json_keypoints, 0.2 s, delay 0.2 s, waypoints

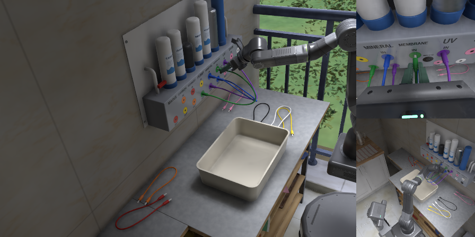R 704 100 1186, 78 -1 -62, -1 -100 0, 12. Base. Camera -15 1428 1992, 51 -64 -58, -83 -54 -13
{"arm": {"points": [610.4, 101.7, 1261.0, 704.4, 116.1, 1186.1, 704.0, 83.9, 1186.2]}, "base": [0.0, 0.0, 0.000]}

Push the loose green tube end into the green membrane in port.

{"arm": {"points": [615.8, 102.0, 1261.5, 710.1, 110.2, 1187.1, 709.9, 90.0, 1187.2]}, "base": [0.1, 0.0, 0.000]}
